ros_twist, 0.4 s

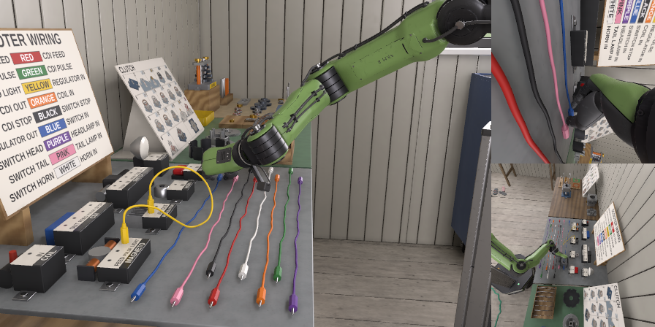R 250 -653 10, -65 -49 -58, 57 -82 6, 9, tips 12 30 124, 15 64 126, 7 44 74, -10 40 66. Base. Camera 1093 19 358, -79 -55 -28, -58 82 0

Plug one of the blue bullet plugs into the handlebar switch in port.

twist: {linear: {x: 0.000, y: 0.001, z: 0.000}, angular: {x: 0.00, y: 0.00, z: 0.00}}
gripper: {position: 0.000}
thumb: {thumb_x: -0.001, thumb_y: 0.018, thumb_z: 0.000}
index: {index_x: 0.002, index_y: -0.018, index_z: 0.000}
middle: {middle_x: 0.000, middle_y: 0.000, middle_z: 0.000}
ring: {ring_x: 0.000, ring_y: 0.000, ring_z: 0.000}
cmd_vel: {linear: {x: 0.000, y: 0.000}, angular: {z: 0.000}}
